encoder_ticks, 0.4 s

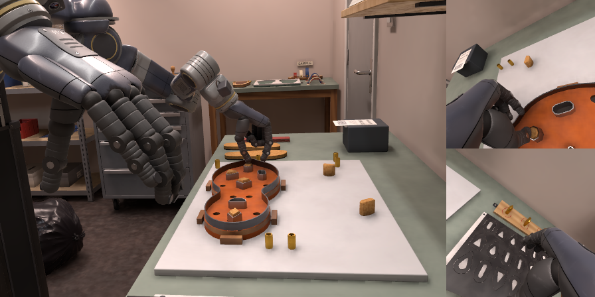R joints 85 69 -48 102 71 -96 2, 415 -443 215, 0 0 -100, 100 0 0, 96, tips 15 -12 123, 21 106 124, 4 106 125, -13 107 122, -28 104 102. L joints 51 60 -88 117 27 -97 81, 461 187 62, 2 -5 -100, -90 -44 0, 10, tips 14 -29 124, 15 -66 125, 6 -44 74, -10 -40 66, -21 -39 60. Torso joints 572. Base. Camera 593 -780 331, -20 95 -24, 98 20 -6
3012,2832,1500,3212,2857,951,2069,96,15,-12,123,21,106,124,4,106,125,-13,107,122,-28,104,102,2630,2736,1046,3375,2355,940,2975,10,14,-29,124,15,-66,125,6,-44,74,-10,-40,66,-21,-39,60,572,0,0,2048

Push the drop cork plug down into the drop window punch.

3010,2835,1501,3210,2858,951,2070,96,15,-12,123,21,106,124,4,106,125,-13,107,122,-28,104,102,2622,2736,1044,3374,2349,933,2979,13,18,-26,126,16,-66,125,6,-44,74,-10,-40,66,-21,-39,59,571,0,0,2048
